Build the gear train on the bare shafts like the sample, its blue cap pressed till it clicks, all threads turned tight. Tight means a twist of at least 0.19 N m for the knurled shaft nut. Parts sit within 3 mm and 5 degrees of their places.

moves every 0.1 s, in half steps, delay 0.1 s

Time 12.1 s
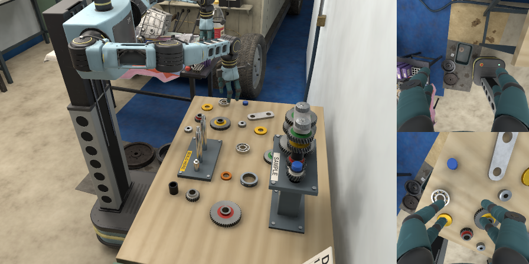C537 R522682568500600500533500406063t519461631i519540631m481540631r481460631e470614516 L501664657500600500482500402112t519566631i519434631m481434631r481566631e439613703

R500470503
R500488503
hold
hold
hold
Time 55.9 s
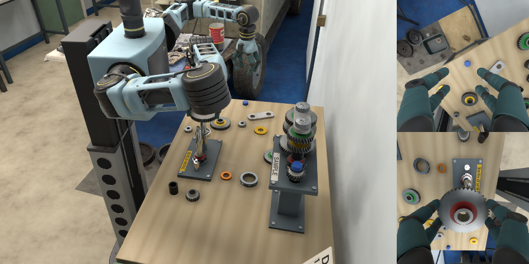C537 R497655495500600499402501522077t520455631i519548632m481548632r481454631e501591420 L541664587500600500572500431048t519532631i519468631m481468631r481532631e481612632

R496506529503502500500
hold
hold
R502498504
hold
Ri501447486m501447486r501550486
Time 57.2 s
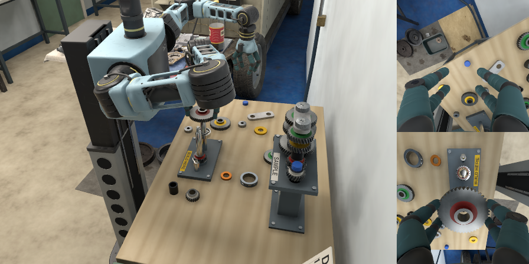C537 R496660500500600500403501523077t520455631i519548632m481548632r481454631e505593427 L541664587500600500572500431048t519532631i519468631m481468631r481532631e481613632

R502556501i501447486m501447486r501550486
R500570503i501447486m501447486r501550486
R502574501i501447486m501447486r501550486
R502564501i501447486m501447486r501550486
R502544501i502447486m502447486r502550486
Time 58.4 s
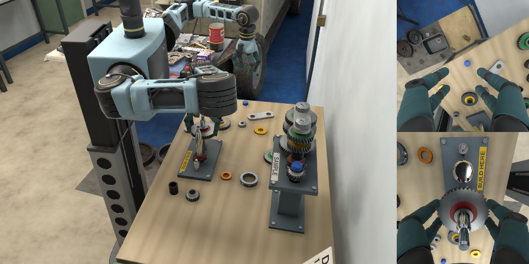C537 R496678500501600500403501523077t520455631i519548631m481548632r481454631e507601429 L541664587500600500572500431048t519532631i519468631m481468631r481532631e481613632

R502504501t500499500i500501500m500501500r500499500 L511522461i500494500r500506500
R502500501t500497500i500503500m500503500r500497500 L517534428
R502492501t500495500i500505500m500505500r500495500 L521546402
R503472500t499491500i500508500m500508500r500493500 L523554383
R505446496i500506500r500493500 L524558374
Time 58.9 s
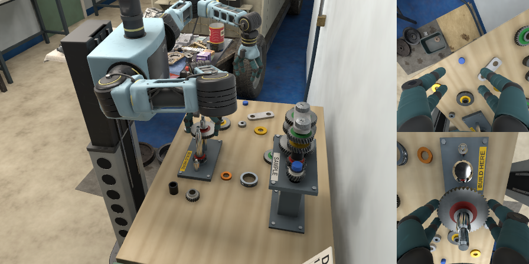C537 R496677500501600500403501523084t520451631i519552631m481551631r481451631e507601429 L543668578500600501572501431060t519538631i519462631m481462631r481538631e488609630

R511416481t499496500i500501500m500502500r500496500 L525558373
R521398461 L525560373e612470413
R534404429 L524560372e607478402
R545424400 L524560372e600490395
R553454375 L524562374
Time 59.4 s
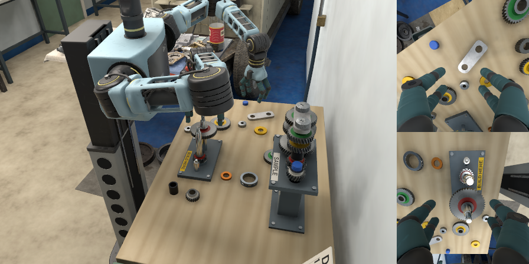C537 R498662495501600500403501523094t519444631i519555631m481556632r481445631e503594421 L548679553499600501572501431061t519538631i519461631m481462631r481538631e511602615

R558478364 L524564382
R557496359 L519564405
R554504357 L514558436
R545508355 L509542464
R536508354 L506526485
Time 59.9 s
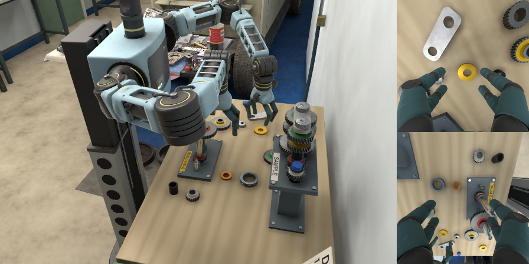C537 R509656469500600501403500523094t519444631i519555631m481555632r481445631e486596398 L551691531499600501572501431061t519538631i519461631m481462631r481538631e525605596

R524508350
R514508347
R502508346
R491510345
R482510347
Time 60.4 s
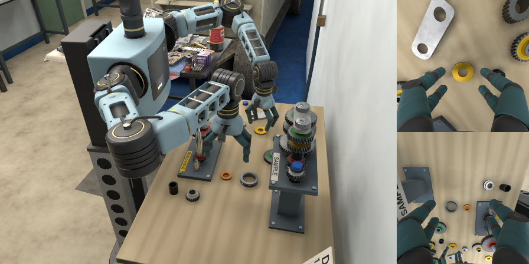C537 R513657439501600501403500523094t519444631i519555631m481555632r481445631e463603384 L552694529500600500572500431061t519538631i519461631m481462631r481538631e526607594

R477510348
R475512349
R475516356
R479528382
R486538413
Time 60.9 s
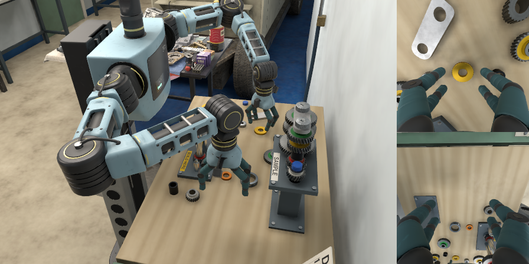C537 R510659413501600501403501523094t519444631i519555631m481555632r481445631e440609381 L552694529500600500572500431061t519538631i519461631m481462631r481538631e526607594

R492534450
R498522476
hold
R501504498499500502500
R502502501
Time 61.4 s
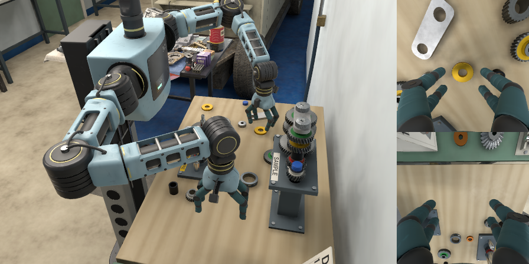C537 R507664398501600500403500523094t519444631i519555631m481555632r481445631e434611381 L552694529500600500572500431061t519538631i519461631m481462631r481538631e526607594

hold
hold
L502502501
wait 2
L502520501t500495500i500505500m500505500r500495500
L499538502
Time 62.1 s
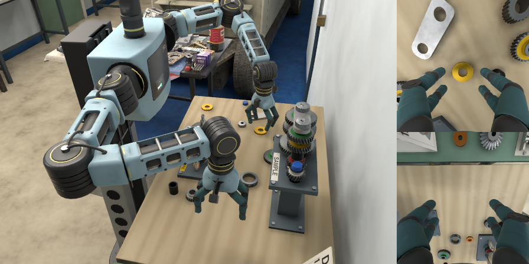C537 R507664398500600500403500523094t519444631i519555631m481555632r481445631e434611381 L552694529500600500572500431060t519538631i519461631m481462631r481538631e526607594

L499546502t500495500m500505500r500495500
L502542501t500495500i500505500m500505500r500495500
L502528501t500495500i500505500m500505500r500495500
Lt500495500i500505500m500505500r500495500
Lt500495500i500505500m500505500r500495500
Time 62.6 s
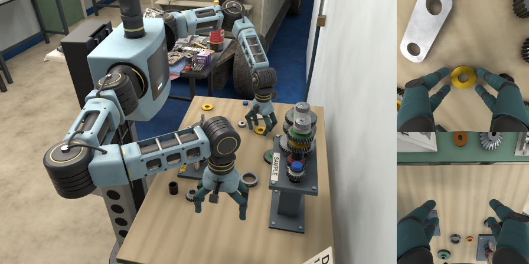C537 R507664398500600500403500523094t519444631i519555631m481555632r481445631e434611381 L551701529500600500572500431047t519531631i519468631m481468631r481532631e527610593

Lt500496500i500505500m500505500r500495500
Lt500495500i500506500m500505500r500495500
Lt500496500i500506500m500505500r500495500
Lt500496500i500506500m500505500r500495500
Lt500501500i500503500m500505500r500495500
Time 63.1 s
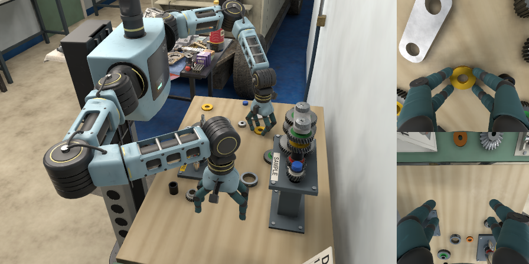C537 R507664398500600500403500523094t519444631i519555631m481555632r481445631e434611381 L551701529500600500572500431033t519524631i519475631m481476631r481525631e527610593

Li500500499m500505500r500495500
Lt500495499i500509497m500507498r500493498
Lt500493498i500510497m500508497r500491497
hold
Lt500495499i500508498m500507498r500493498
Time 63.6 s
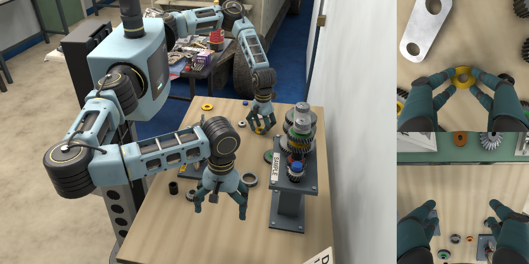C537 R507664398500600500403500523094t519444631i519555631m481555632r481445631e434611381 L551701529500600500572500431023t519521630i519481630m481481630r481519630e527610593

L503504502t500496499i500508498m500506498r500494498
L502490501t500495499i500509498m500507498r500492498
L497472500t500494498i500510497m500509497r500491497
L478446489500494500500t500493498i500512496m500510497r500490497
L458424477500490500500i500513495m500511496r500488496e496452502
L432412464500482500500t500492498i500514495m500512496r500487496
L416410456499478502500t500491497i500515494m500514495r500486495
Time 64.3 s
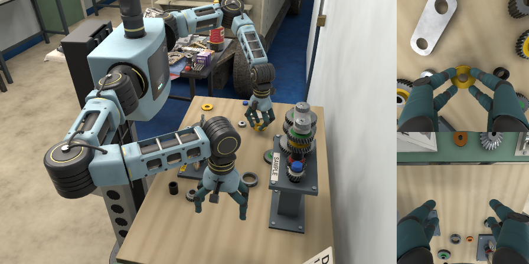C537 R507664398500600500403500523094t519444631i519555631m481555632r481445631e434611381 L549694528500600500574500433023t519520630i519481630m481483630r481519630e526607594

L406414452499474502500t500490497i500517494m500515494r500484494
L400416450500470503500
L399418449500468503500t499488496i500519492m500517493r500482493
L399418449500466503500i500520492m500518493r500481492
L399418449500466503500t499487496i500522491m500520492r500479492
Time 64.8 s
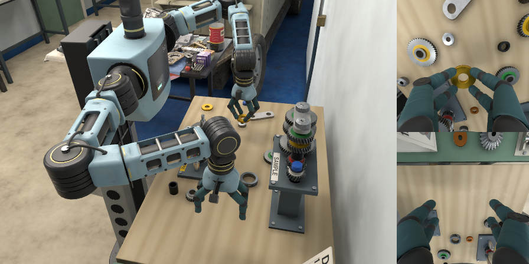C537 R507664398500600500403500523094t519444631i519555631m481555632r481445631e434611381 L532678519501600500583499445022t519520630i519481630m481483630r481519630e526598592

L399418449499466502500t499486495i500523490m500521491r500478491
L397418448499468502500t499485494i500524489m500522490r500477490e502438425
L399420449500470503500t499484494i500525488m500523489r500476489
L400432450500474503500i500526487m500524488r500475488
L407448455500480503500t499483493i500527487m500525488r500473487
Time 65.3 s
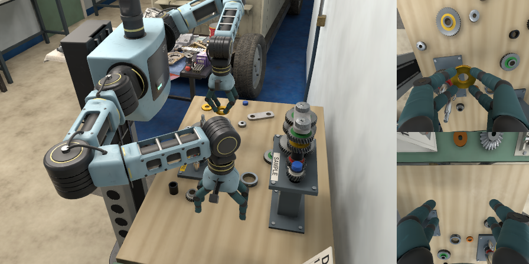C537 R507664398500600500403500523094t519444631i519555631m481555632r481445631e434611381 L510660508501600500594499467022t519520630i519481630m481483630r481519630e526587582

L425476463499486502500t499482493i500528486m500527487
L449502475t499481492i500529485m500528486r500471485
L472514487499494502500t499480492i500531484m500529485r500470485
L487514493t499480491i500532483m500530484r500469484
hold
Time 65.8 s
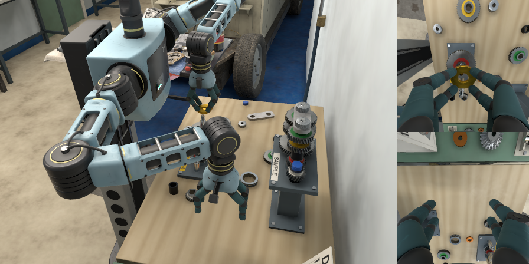C537 R507664398500600500403500523094t519444631i519555631m481555632r481445631e434611381 L496655500501600500597499476022t519520630i519481630m481483630r481519630e526581571

hold
hold
hold
L502510504
L502520504
L502530504
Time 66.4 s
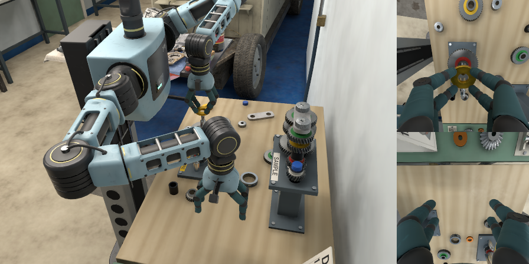C537 R507664398500600500403500523094t519444631i519555631m481555632r481445631e434611381 L495656500500600500597500477022t519520630i519481630m481483630r481519630e526582570

L502534501
L503538502
L503542502
L503548502
L503552502
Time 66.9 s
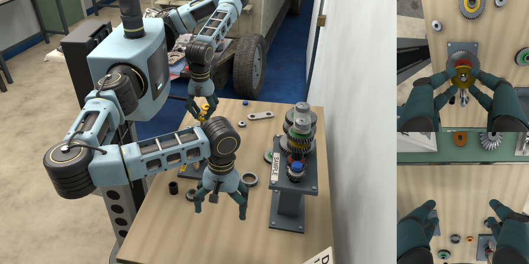C537 R507664398500600500403500523094t519444631i519555631m481555632r481445631e434611381 L495662500500600500597500477022t519520630i519481630m481483630r481519630e527584568

L502548501
L502540501
hold
L502512504
hold
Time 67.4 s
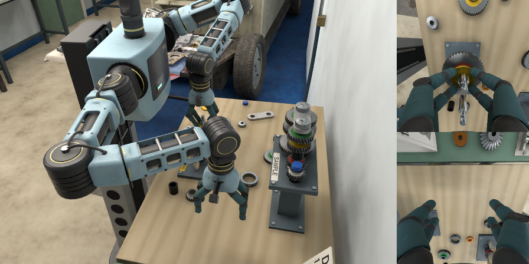C537 R507664398500600500403500523094t519444631i519555631m481555632r481445631e434611381 L495671500500600500597500477022t519520630i519481630m481483630r481519630e529587565

hold
L503504502
hold
Lt499482493i500528486m500526487r500473487
L503502502t499495498i500512495m500511495r500488495
L503498502t499509501i500492500m500491501r500508500
L503494502t499514501i500485501m500483501r500515501
L503480502t499516501i500482501m500480501r500517501
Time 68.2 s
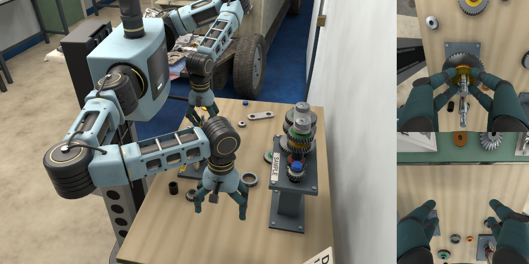C537 R507664398500600500403500523094t519444631i519555631m481555632r481445631e434611381 L495671500500600500597500477026t519522630i519480630m481482630r481520630e529587565

L503462502t500509501i500488501m500487501r500512501
L511440505t500503500i500495500m500495500r500505500
L526418511
L552420520
L581440531
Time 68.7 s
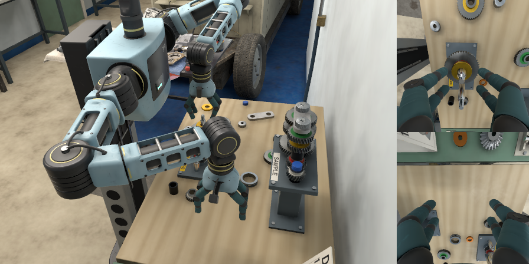C537 R507664398500600500403500523094t519444631i519555631m481555632r481445631e434611381 L497660501501600500597499477052t518534631i519466631m481466631r481534631e527584569

L604476540
L618510548e495520558
L624534550e498530550
L629548551e498532543
L629554551e500534534
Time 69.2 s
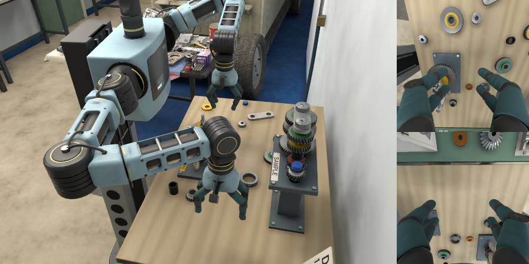C537 R507664398500600500403500523094t519444631i519555631m481555632r481445631e434611381 L517658508500600499597500477052t518534631i519466631m481466631r481534631e526587584

L629558551
L629558551
L629560551
L629560551
L629560551
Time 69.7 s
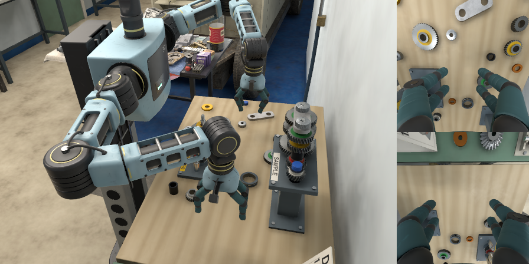C537 R507664398500600500403500523094t519444631i519555631m481555632r481445631e434611381 L542668518499600499597501477052t518534631i519466631m481466631r481534631e525595591

L629560551
L627560552
L626560551
L627560550
L625560548
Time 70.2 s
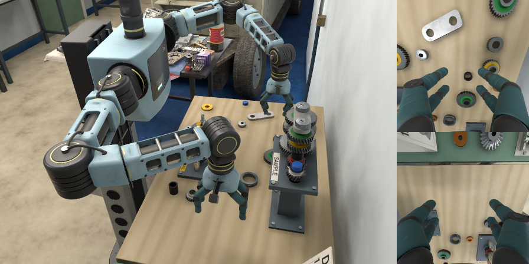C537 R507664398500600500403500523094t519444631i519555631m481555632r481445631e434611381 L566679527499600500597501477052t518534631i519466631m481466631r481534631e527602591

L624562547
L607564543
L581564531
L550554519
L527536510
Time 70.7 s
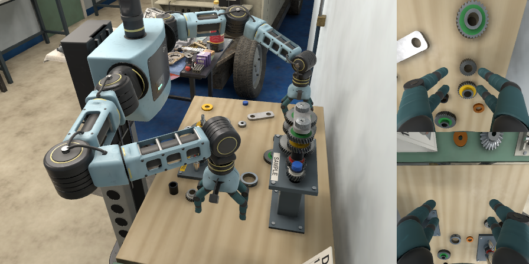C537 R507664398500600500403500523094t519444631i519555631m481555632r481445631e434611381 L586690535499600499597501477052t518534631i519466631m481466631r481534631e531612582

L514520505
hold
hold
hold
hold
L506524502t500495500i500505500m500505500r500495500
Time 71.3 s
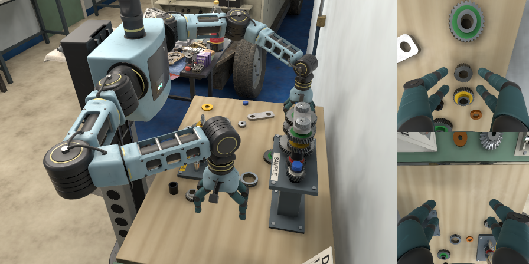C537 R507664398500600500403500523094t519444631i519555631m481555632r481445631e434611381 L589693536500600500597500477052t518534631i519466631m481466631r481534631e531615580

L506542502
L506552502502500501500t500495500i500505500m500505500r500495500
L504546501t500495500i500505500m500505500r500495500
L504532501t500495500i500505500m500505500r500495500
Lt500495500i500505500m500505500r500495500
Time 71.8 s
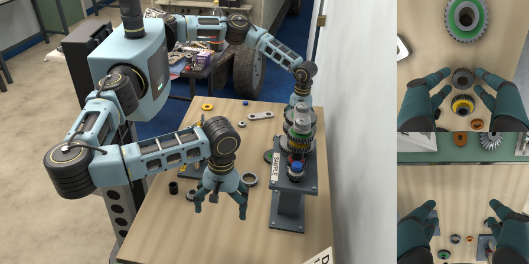C537 R507664398500600500403500523094t519444631i519555631m481555632r481445631e434611381 L589700536500600500597500477040t518528631i519472631m481472631r481528631e531618577

Lt500495500i500505500m500505500r500495500
L502504501t500495500i500505500m500505500r500495500
Lt500495500i500505500m500505500r500495500
Lt500495500i500505500m500505500r500495500
Lt500495500i500505500m500505500r500495500
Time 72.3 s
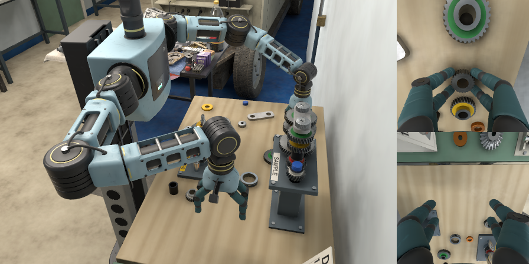C537 R507664398500600500403500523094t519444631i519555631m481555632r481445631e434611381 L589701536500600501597500477026t518520631i519479631m481478631r481522631e531619577

Lt500501500i500505500m500500499r500500499
Lt500493497i500511496m500512496r500488496
Lt500485494i500523490m500524490r500476490
Lt500484494m500525490r500475490
Lt500487495i500520491m500523491r500477490
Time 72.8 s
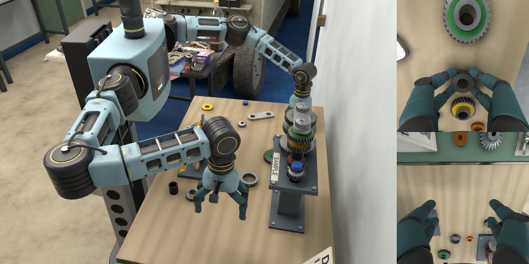C537 R507664398500600500403500523094t519444631i519555631m481555632r481445631e434611381 L589701536500600501597500477017t519517630i519483630m481480631r481520631e531619577

Lr500477490
L504500501
L503486500m500523490e503482500
L498466499e499468512
Re490500500 L479438492e499446529
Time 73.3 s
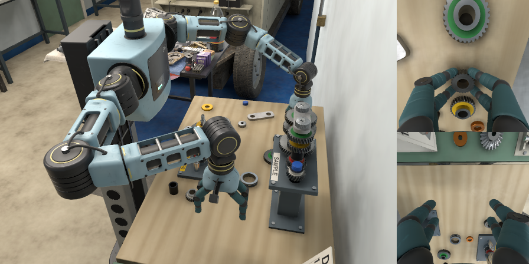C537 R507664398500600500403500523094t519444631i519555631m481555632r481445631e434611381 L589700536500600501597500477016t519516630i519483630m481481631r481520631e531619577

L454416484
L424410472
L401416463t499487495i500522490m500526488r500474488
L383430457t499485494i500525488m500528486r500471486
L373442453499502502500t499483493i500527486m500531484r500468484
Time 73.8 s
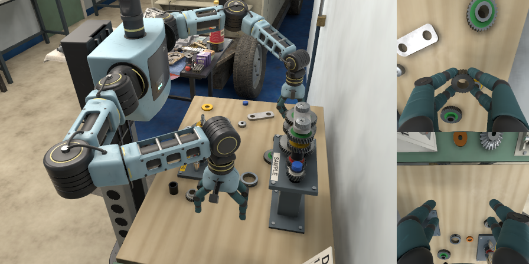C537 R507664398500600500403500523094t519444631i519555631m481555632r481445631e434611381 L577685531501600500597499477016t519516630i519484630m481481631r481519631e530608585

L369448453
L367452451t499484493
L367452451r501469484
L367454451e497460488
L367454451e499456477
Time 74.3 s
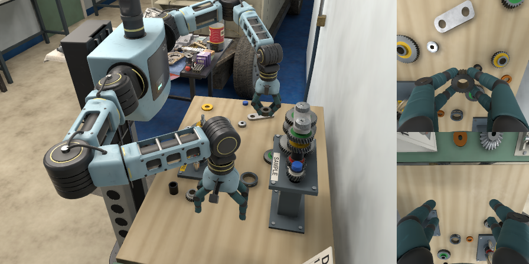C537 R507664398500600500403500523094t519444631i519555631m481555632r481445631e434611381 L551674521501600500597499477014t520515629i519484630m481481631r481519631e526599592

L367454451
L367454451
L367452451
L367454451
L367454451
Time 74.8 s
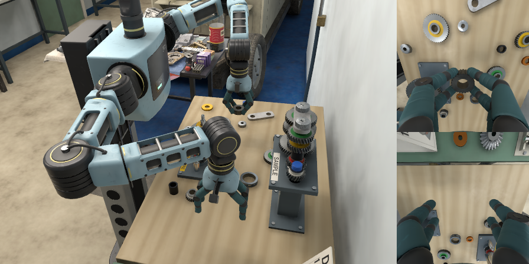C537 R507664398500600500403500523094t519444631i519555631m481555632r481445631e434611381 L525664511501600500597499477014t520515629i519484630m481481631r481519631e526592587

L369454453
L375458454e498454410
L396472462
L421490473
L452500485
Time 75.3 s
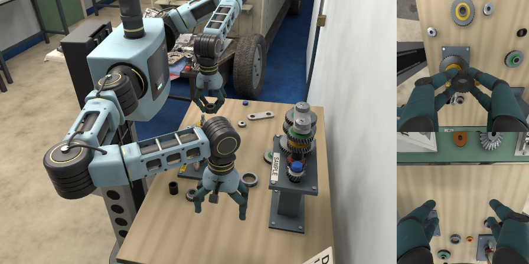C537 R507664398500600500403500523094t519444631i519555631m481555632r481445631e434611381 L500656502501600500597499477014t520515629i519484630m481481631r481519631e526584574

L476504492
L491502499i501527486m501530485r501469484
Li501527486m501531485r501469484
Lt498485494i501527486m501531484r501469484
Li501527486m501531484r501469484
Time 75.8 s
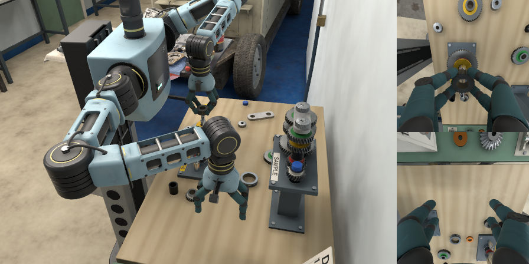C537 R507664398500600500403500523094t519444631i519555631m481555632r481445631e434611381 L496657500500600500597500477014t520515629i519484630m481481631r481519631e526582570

Li501527486m501530485r501469484
Li501527486m501530484r501469483
L503508502i502526486m501530484r501469483
L502518504i502526486m502531484r502469483
L501530506i502526486m502531484r502469483
L502538504i502526486m502531484r502469483
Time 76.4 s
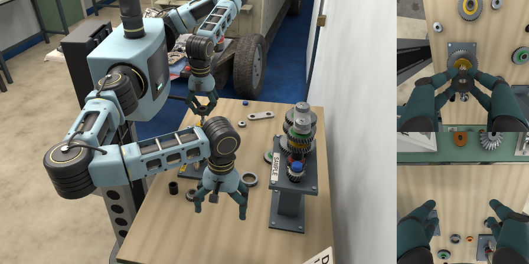C537 R507664398500600500403500523094t519444631i519555631m481555632r481445631e434611381 L496657500500600500597500476014t519515630i519484630m481481631r481519631e527583569

L504544505i502526486m502531484r502469483
L503548502i502526486m502531484r502469483
L503550502i502526486m502531484r502469483
L503546502i502526486m502531484r502469483
L503536502i502526486m502531484r502469483
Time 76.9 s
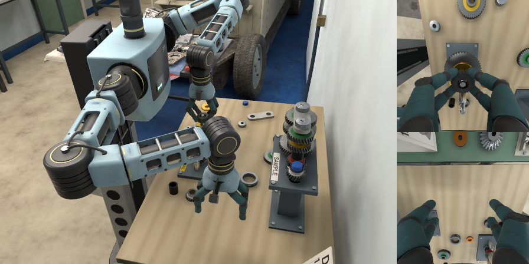C537 R507664398500600500403500523094t519444631i519555631m481555632r481445631e434611381 L495666500500600500597500476014t519515630i519484630m481481631r481519631e528586567

L502522504i502526486m502531484r502469483
Li502526486m502531484r502469483
Li502526486m502531484r502469483
Li502526486m502531484r502469483
Li502526486m502531484r502469483
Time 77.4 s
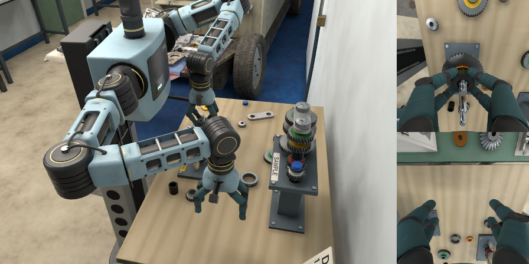C537 R507664398500600500403500523094t519444631i519555631m481555632r481445631e434611381 L495670501500600500597500477014t519515630i519484630m481481630r481519630e529588566

L503506502t499489495i502520491m502524489r502475489
L503504502t500496498i501507497m501508497r501491497
L503502502t500501500i500499500m500499500r500501500
L503498502t500503500i500497500m500497500r500503500
L503490502t500505500i500496500m500495500r500505500
L503472502t499519501i500482500m500483500r500517500
L504452501t499531500i500469499m500472499r500527499
L517432497t499523501i500475500m500480500r500519500
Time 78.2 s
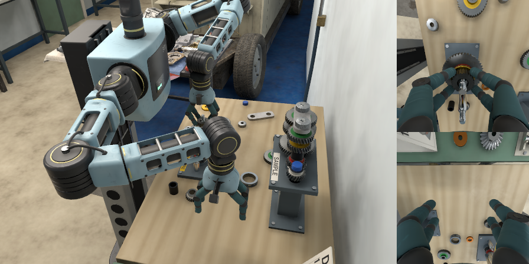C537 R507664398500600500403500523094t519444631i519555631m481555632r481445631e434611381 L496669501500600500597500477023t520520630i519480630m481477631r481524631e528587567

L531424491t500511500i500487500m500489500r500510500
L558444480m500498500
L581476472
L601518466m500501500
L608548462
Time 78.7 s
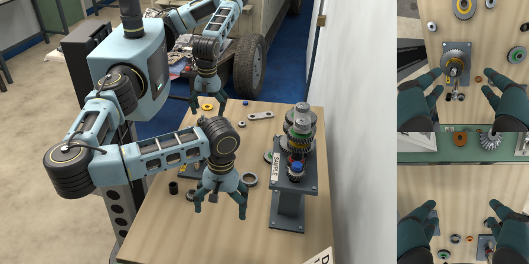C537 R507664398500600500403500523094t519444631i519555631m481555632r481445631e434611381 L502657498500600500597500476072t519544631i519456631m481455631r481544631e527584570

L612570460
L612580460
L612584460
L613586463
L613588463
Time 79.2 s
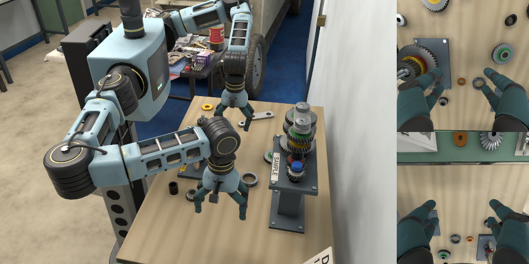C537 R507664398500600500403500523094t519444631i519555631m481555632r481445631e434611381 L523668490499600501597501476072t519544631i519456631m481456631r481544631e530593565

L611588462
L608588462
L601588466
L579584473
L554574483
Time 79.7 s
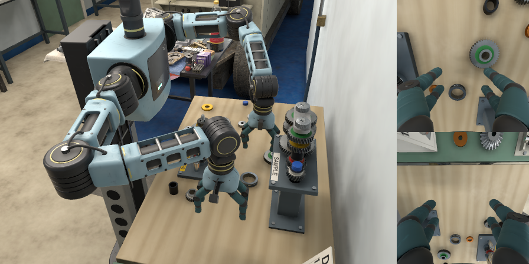C537 R507664398500600500403500523094t519444631i519555631m481555632r481445631e434611381 L543683483499600501597501477072t519544631i519456631m481456631r481544631e532606554

L531552491
hold
hold
hold
hold
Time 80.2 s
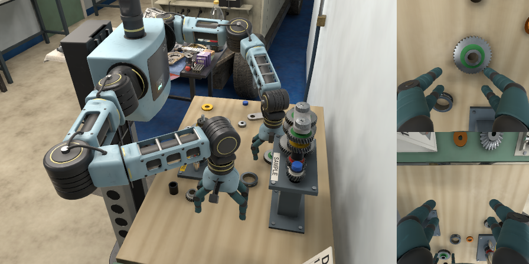C537 R507664398500600500403500523094t519444631i519555631m481555632r481445631e434611381 L552694479500600500597500477072t519544631i519456631m481456631r481544631e531613549

hold
B498497500
B490487500
B481473500
B473462499
B470459499
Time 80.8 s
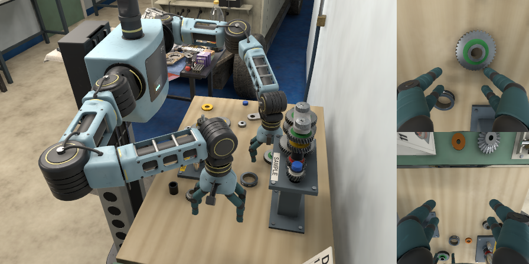C537 R503664395499600500403500523094t519444631i519555631m481555632r481445631e429611377 L548694476500600500597500477072t519544631i519456631m481456631r481544631e526613545

B472462499
B480471499
B490484500
hold
hold
